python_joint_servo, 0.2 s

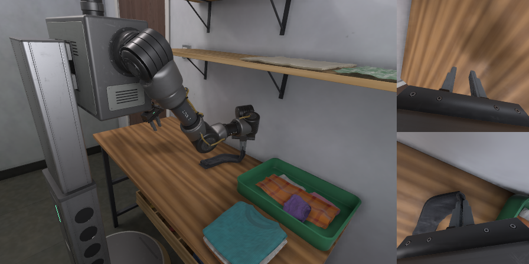R joints 33 -1 21 73 -71 -98 21, 607 -270 73, 20 2 -98, 51 -86 9, 4. L joints 20 32 -68 129 49 -103 -57, 398 183 100, 37 0 -93, -92 -18 -36, 30. Torso joints 849. Base. Camera -249 -751 585, 66 62 -41, 70 -71 5
right.servo_j([0.573, -0.024, 0.361, 1.270, -1.246, -1.710, 0.372])
right.gripper.move(0.004)
left.servo_j([0.348, 0.554, -1.191, 2.252, 0.856, -1.799, -0.987])
left.gripper.move(0.030)
torso.move(0.849)
base.move(0.000, 0.000, 0.000)

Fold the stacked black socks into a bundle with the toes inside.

right.servo_j([0.557, -0.052, 0.334, 1.322, -1.220, -1.765, 0.312])
right.gripper.move(0.002)
left.servo_j([0.349, 0.553, -1.191, 2.252, 0.855, -1.801, -0.987])
